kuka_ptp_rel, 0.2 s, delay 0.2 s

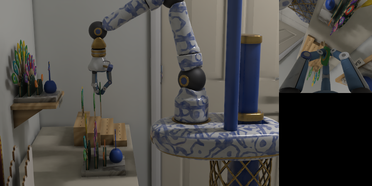R joints 47 10 44 113 -12 60 2, 432 -61 1058, 0 -6 -100, 100 0 0, 0, tips 0 -7 146, 4 6 145, -5 5 145. Torso joints 552. Base. Camera 385 1615 1394, -7 -98 -20, -100 7 -1

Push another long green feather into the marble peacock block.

PTP_REL {A1 -7.03, A2 0.54, A3 2.33, A4 -1.57, A5 -2.69, A6 2.94, A7 9.69}
GRIP(42.2)
